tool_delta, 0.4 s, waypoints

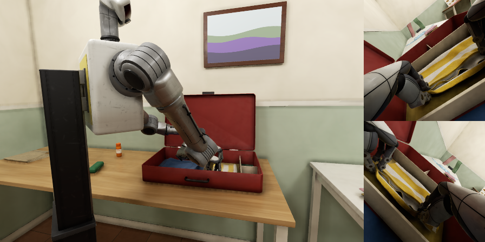R 179 473 1074, 14 99 0, 99 -14 -5, 0, tips 17 40 134, 26 52 135, 4 49 134, -11 51 131. L 230 473 1259, 13 99 -4, -96 14 25, 0, tips 16 -36 134, 25 -51 135, 9 -52 136, -11 -52 132. Base. Camera 509, 0 14 99, 100 2 0

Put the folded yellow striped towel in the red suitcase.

R500498501499499500500t498496499i501515502m502518502r500521501 L500503502500500500501t499500499i501483502m498484500r500482501 B500500500
